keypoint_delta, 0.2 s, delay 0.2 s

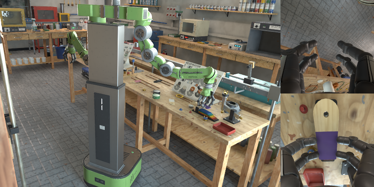R 505 689 1550, 0 100 -1, 82 0 57, 37, tips 18 -27 131, 18 26 130, -18 26 131, -18 -26 131. L -660 553 2201, -23 95 21, -91 -29 30, 44, tips 18 30 146, 18 -30 146, -18 -30 147, -18 30 146. Base. Camera 1574, 2 37 93, 100 -5 0

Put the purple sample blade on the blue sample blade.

R499505499513500509489499492t501510495i500487495m500487495r500511496 L500500500496499502504501499t500500500i500500500m500499500r500500500 B500500500
